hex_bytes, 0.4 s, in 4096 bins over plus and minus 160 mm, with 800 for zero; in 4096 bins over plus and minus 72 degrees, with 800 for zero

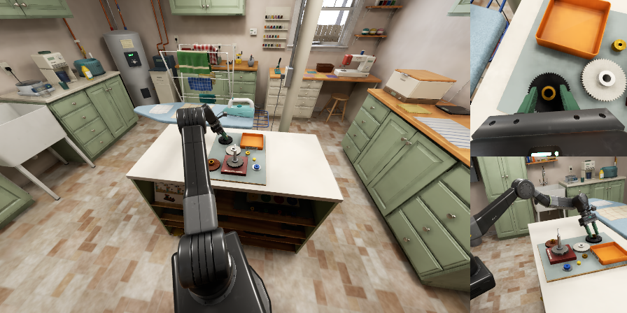R -66 617 891, 48 87 13, 27 0 -96, 46. Camera 669, 0 67 74, 100 0 0

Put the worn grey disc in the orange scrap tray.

89F80D6F180080080095E
